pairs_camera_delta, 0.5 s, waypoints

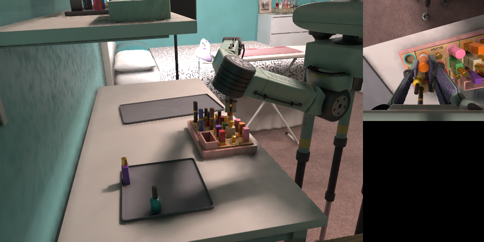R 201 -59 1225, 4 92 39, -7 40 -92, 22. Base. Camera 1344, -4 -92 -39

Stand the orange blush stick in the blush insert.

position x=+0 y=+10 z=+5 rotation rx=-0.1 ry=-0.3 rz=+0.7 grip=-10 | base forward=+0 left=+0 turn_left=+0.0
